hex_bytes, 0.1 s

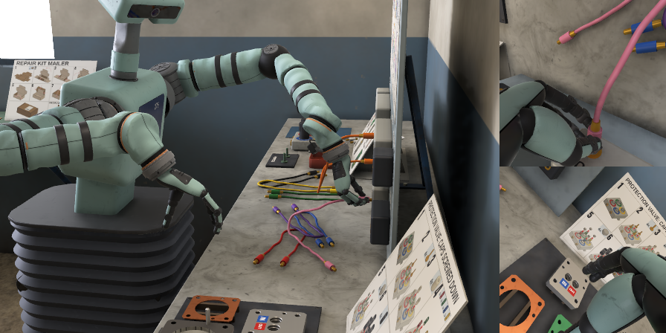R -116 454 1183, 0 100 0, 98 0 -19, 81, tips 13 -10 103, 18 89 104, 3 90 105. L 260 528 1541, 70 65 30, 20 -59 79, 5, tips 13 -31 104, 19 -51 105, 0 -46 104. Base. Camera 659, 0 28 96, 100 2 0

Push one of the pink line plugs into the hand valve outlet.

8008008008008008000008008008008008008008008008007F9804808800800800FFF800800800800800800800800800800800800
